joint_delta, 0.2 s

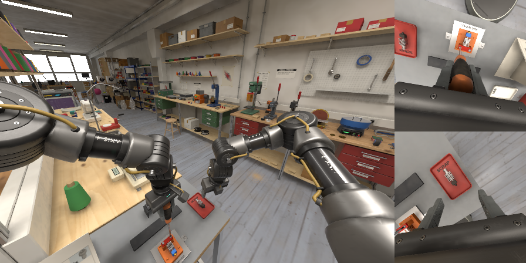R joints 107 37 -119 115 -63 -13 -14, 541 -264 147, 31 0 -95, 0 -100 0, 70. L joints 122 -12 -123 93 -48 29 -139, 475 -48 207, 0 -1 -100, -42 91 0, 30. Torso joints 842. Base. Camera 136 -34 673, 85 -33 -40, -36 -93 0

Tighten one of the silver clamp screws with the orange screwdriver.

R500500500499500501499500 L498497498496499503499470
